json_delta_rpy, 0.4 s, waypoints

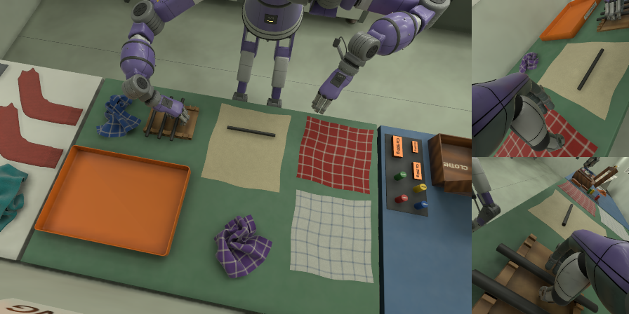R 484 -303 29, 0 0 -100, -3 100 0, 30, tips 15 25 124, 21 69 125, 4 69 125, -12 70 121. L 392 234 163, 0 1 -100, -86 50 0, 45, tips 15 -17 124, 21 -77 126, 4 -77 125, -12 -78 122. Base. Camera 992 16 971, -37 -5 -93, -18 98 2

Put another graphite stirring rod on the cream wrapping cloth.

{"right": {"position": {"x": -0.1, "y": -0.4, "z": 0.6}, "grip": 0.17, "thumb": {"thumb_x": 0.1, "thumb_y": 6.7, "thumb_z": 0.0}, "index": {"index_x": 0.0, "index_y": -8.6, "index_z": 0.1}, "middle": {"middle_x": 0.0, "middle_y": -8.6, "middle_z": 0.1}, "ring": {"ring_x": 0.0, "ring_y": -6.9, "ring_z": 0.0}}, "left": {"position": {"x": 0.1, "y": -0.2, "z": 0.2}, "grip": 0.46, "thumb": {"thumb_x": 0.0, "thumb_y": -0.1, "thumb_z": 0.0}, "index": {"index_x": 0.0, "index_y": 0.7, "index_z": 0.0}, "middle": {"middle_x": 0.0, "middle_y": 0.7, "middle_z": 0.0}, "ring": {"ring_x": 0.0, "ring_y": 0.2, "ring_z": 0.0}}, "base": {"forward": 0.0, "left": 0.1, "turn_left": 0.0}}
